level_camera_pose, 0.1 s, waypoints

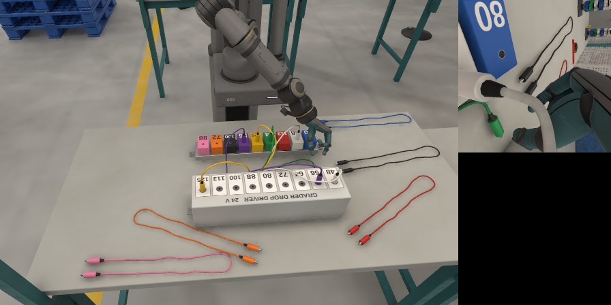R 276 682 657, -2 82 -58, 98 12 14, 14, tips 13 21 104, 13 59 105, 5 36 62. Base. Camera 748, -1 72 69, 100 1 0
R569671414498582442598512514014t500500500i500500500m500500500 B500500500

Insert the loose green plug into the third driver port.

R569675412498582442598512514012t500502500i500498500m501500499
